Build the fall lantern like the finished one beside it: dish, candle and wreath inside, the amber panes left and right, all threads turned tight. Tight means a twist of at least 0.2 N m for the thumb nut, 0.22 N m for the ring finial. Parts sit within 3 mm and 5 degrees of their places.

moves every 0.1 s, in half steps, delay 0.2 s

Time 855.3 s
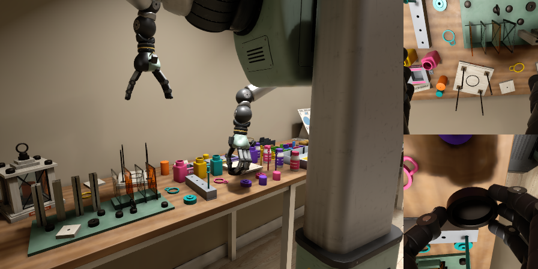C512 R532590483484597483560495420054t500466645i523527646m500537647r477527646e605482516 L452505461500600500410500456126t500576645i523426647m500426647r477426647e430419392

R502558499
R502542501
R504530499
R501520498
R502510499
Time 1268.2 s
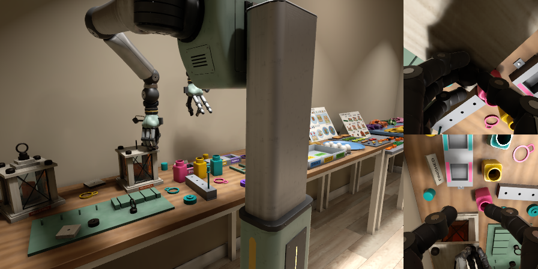C512 R489531541500600500563500422030t500476645i523602629m500523646r477601631e555430555 L441563508499600501550499587019t500516644i523489645m500480647r477490645e417445454

L498502494500614500500t500494498m500513496e503504503
L498502494500616500500e503502503
L498502494500616500500
L498502494498606501500
L498502494498568501500t500492497i500501500m500513495r500501500
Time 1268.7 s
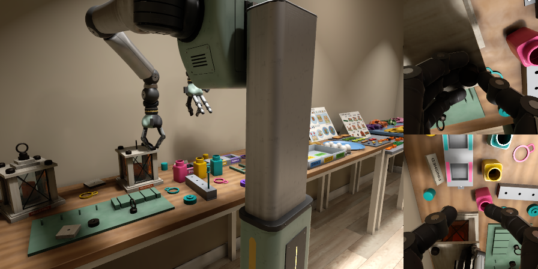C512 R489531541500600500563500422030t500476645i523602629m500523646r477601631e555430555 L441563507500600501600500500019t500516644i523489645m500480647r477489645e418443454

L498502494500526500500
Lt500491497m500513495
hold
Lt500493498m500510497
L498502494t500498499m500503499
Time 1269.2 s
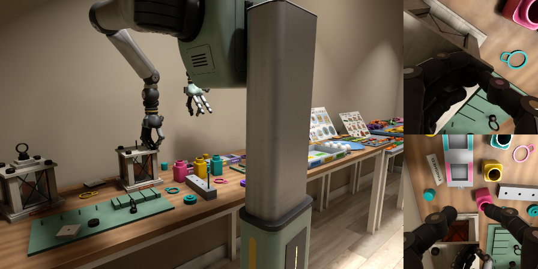C512 R489531541500600500563500422030t500476645i523602629m500523646r477601631e555430555 L441563507500600501592501460018t500516644i523489645m500480647r477489645e420441455

Lt500501500i500499500m500499500r500499500
hold
Lt500501500i500498500m500499500r500498500
Lt500501500i500498500r500498500
Lt500503500i500496500m500497500r500496500
Lt500504500i500495500m500496500r500495500
Lt500504500i500496500r500496500
Lm500499500
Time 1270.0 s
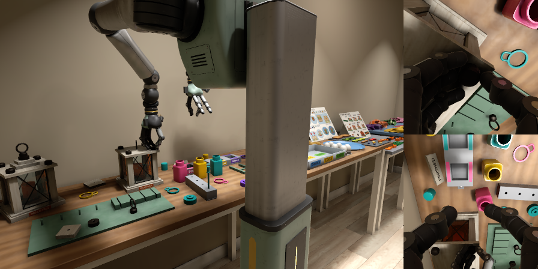C512 R488531541500600500563500422030t500476645i523602629m500523646r477601631e555430555 L441564507500600500592501460026t500520644i523486645m500477647r477486645e420441455

Li500496501m500502500r500496501
L501494498i500495501r500495501
L501492498500494500500i500495502r500495502
L500494500500460500500t500501500
L501496502500422500500t500501501r500498501
L499498502500404500500
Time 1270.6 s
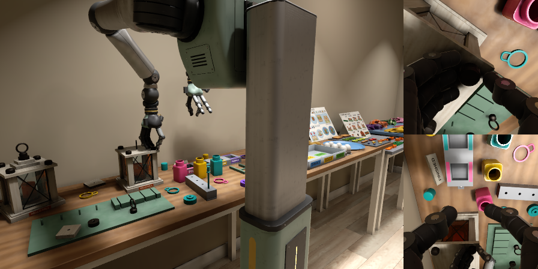C512 R489531541500600500563500422030t500476645i523602629m500523646r477601631e555430555 L441563507500600500594501465028t500523644i523479646m500477647r477479646e419441455

L497498503501402502500r500499500
L496500501501404502500
L494500502502400499500
L492500500502402499500
L491502498500408500500
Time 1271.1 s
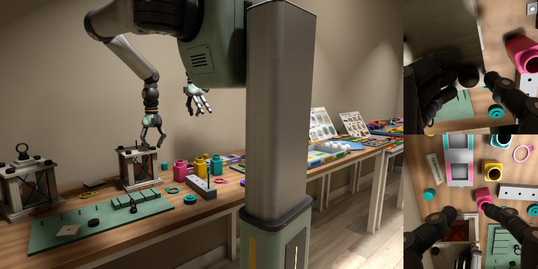C512 R488531541500600500563500422030t500476645i523602629m500523646r477601631e555430555 L441563509499600500587500550029t500524645i523478647m500477647r477478647e415450452

L495506497500442500500
L499506496
L501504496
L501502498500500500500
hold
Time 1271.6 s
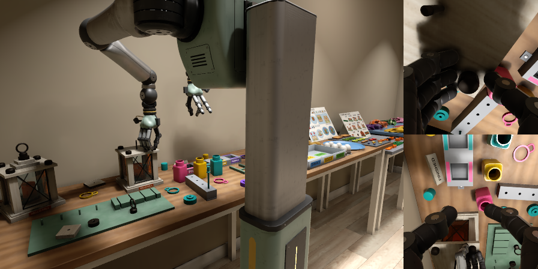C512 R488531541500600500563500422030t500476645i523602629m500523646r477601631e555430555 L439564509499600501549499587029t500524645i523478647m500477647r477478647e413454450

hold
L501498496m500500499
L501496496t500501499
hold
hold
hold
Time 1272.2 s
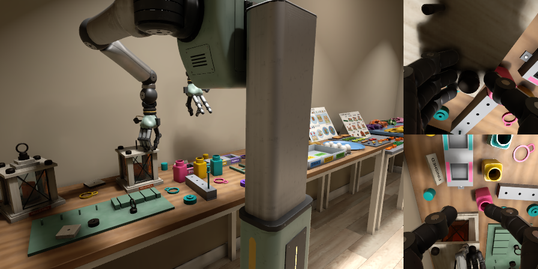C512 R488531541500600500563500422030t500476645i523602629m500523646r477601631e555430555 L439564509500600501549500587029t500524645i523478647m500478646r477478647e413454450

Lt500500501m500500501
L499498498
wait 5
Lt500495500i500504500m500504500r500503500
Lt500494500i500505500m500506500r500505500
Lt500494500i500505500
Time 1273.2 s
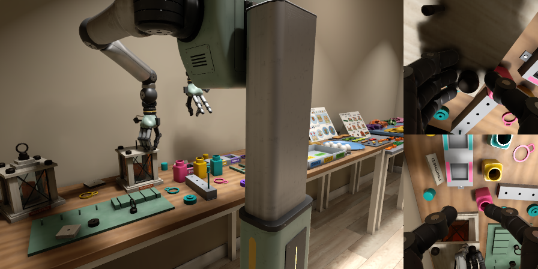C512 R489531541500600500563500422030t500476645i523602629m500523646r477601631e555430555 L439564509500600501549500587029t500524645i523478647m500478647r477478647e413454450

Lt500494500i500505500m500506500r500505500
Lt500494500i500505500m500501500r500505500
Lt500494500i500505500m500500499r500505500
Lt500499500i500505500r500505500
Lt500500499i500505500r500500499
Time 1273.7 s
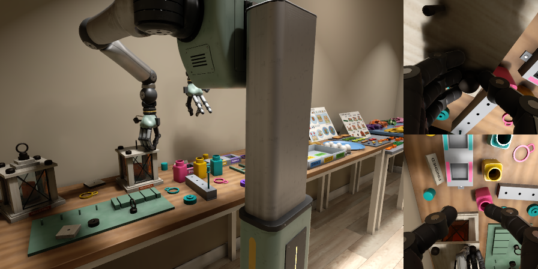C512 R488531540500600500563500422030t500476645i523602629m500523646r477601631e555430555 L439564509500600501549500587018t500517646i523486647m500481647r477484647e413454450

Li500505500
Li500505500r500500499
Li500506500
Lt500493497i500503498m500503499r500503499
Lt500481492i500508496m500510497r500509497
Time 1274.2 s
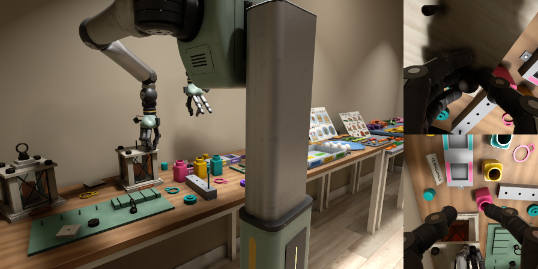C512 R488531541500600500563500422030t500476645i523602629m500523646r477601631e555430555 L439564509500600501549500587019t500517645i523493647m500481647r477484646e413454450

Lt500471484i500512493m500516494r500516494
Lt500470483i500512493m500518493r500517493
Lt500473484i500509495m500519492r500518492
Lt500476486i500504498m500520492r500520491
Lt500478487
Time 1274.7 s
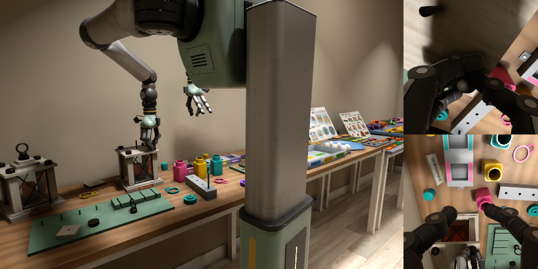C512 R489531541500600500563500422030t500476645i523602629m500523646r477601631e555430555 L439563509500600501549499587010t500509642i523506639m500482646r477484646e413454450

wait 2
L502504493500514500500
L503506495500530500500
L503506495500536500500
L503506495500538500500t500483491i500499501m500518493r500519492
L503508495500538500500t500484492i500498501m500517493r500518492
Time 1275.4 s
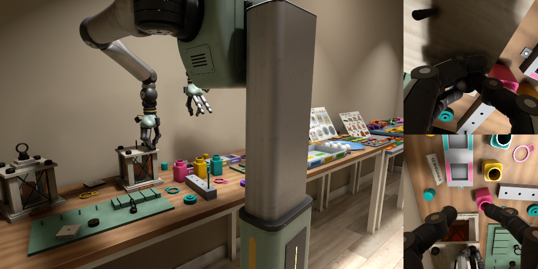C512 R489531540500600500563500422030t500476645i523602629m500523646r477601631e555430555 L439563510500600501560499580006t500507641i523508639m500483646r477485646e414453451

L503508495498538501500
L503508495500538500500
L503508495500536500500t500482491i500501500m500517493r500519492
L502508493500524500500
L500508494t500478486i500502499m500515494r500516493
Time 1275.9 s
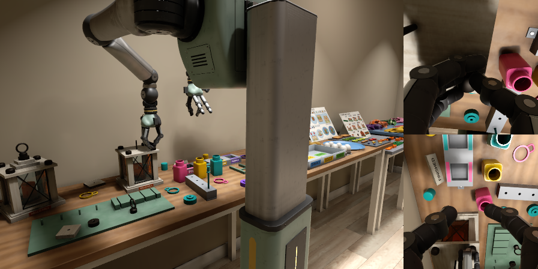C512 R489531541500600500563500422030t500476645i523602629m500523646r477601631e555430555 L440563510500600501583500556006t500507641i523506640m500484645r477486646e415450452

hold
hold
L500508494501518502500
L502508493501532502500
L500508494500524500500
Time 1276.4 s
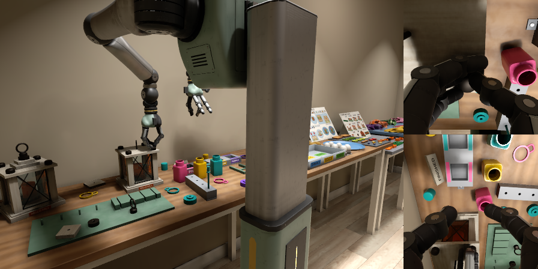C512 R489531541500600500563500422030t500476645i523602629m500523646r477601631e555430555 L440563510500600501587500549005t500507641i523508639m500484645r477485646e416450453

hold
hold
Lt500479487i500499500
Lt500487493i500493503m500510497r500511496
Lt500504500i500480506m500501499r500500499
Lt500516504i500476507m500494501r500493501
